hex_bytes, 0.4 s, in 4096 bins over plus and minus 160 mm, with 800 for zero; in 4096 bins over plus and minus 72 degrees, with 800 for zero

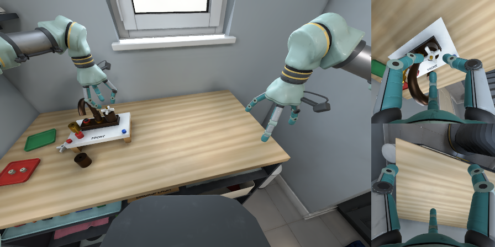R 277 308 333, 0 100 0, -100 0 -1, 142, tips 0 -82 147, 71 41 147, -71 41 147. L -343 324 476, 0 100 0, 98 0 22, 45, tips 0 31 147, 26 -15 147, -26 -16 147. Base. Camera 510, 0 69 72, 100 0 0

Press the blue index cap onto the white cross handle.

80080080080080080000080080080080080080080080080050BA0499782680A746CB980080380880A7FD8027F77FE801800800800
